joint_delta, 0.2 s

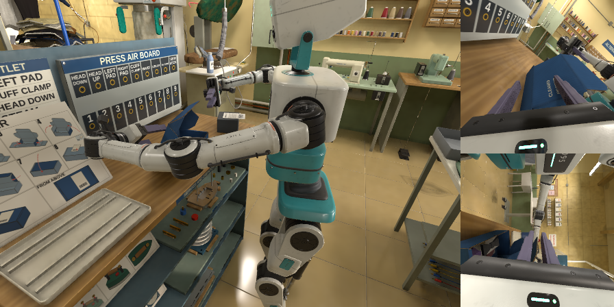R joints 78 70 -87 107 -3 59 1, 391 -106 221, -11 99 -2, 14 3 99, 20. L joints 76 24 -79 40 -27 86 -49, 568 46 120, -22 -94 -27, -72 -3 69, 90. Torso joints 395. Base. Camera 142 832 525, 14 -86 -49, -98 -18 3

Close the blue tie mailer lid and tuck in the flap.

R556481500534438453433500 L484434496428530528574500 T498 B500500500
